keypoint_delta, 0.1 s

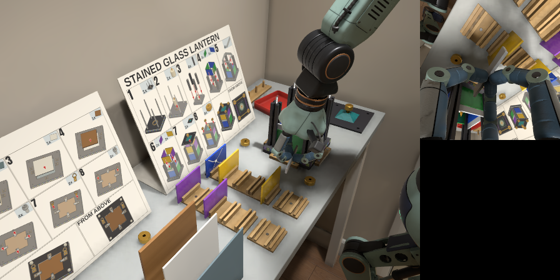R 162 500 624, -13 99 10, -89 -16 43, 1, tips 0 -12 133, 6 4 132, -6 4 132. Base. Camera 1396, -2 58 81, 100 3 0

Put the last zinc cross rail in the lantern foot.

R514471535509500499513504485t500506496i493496495m507495494 B500500500
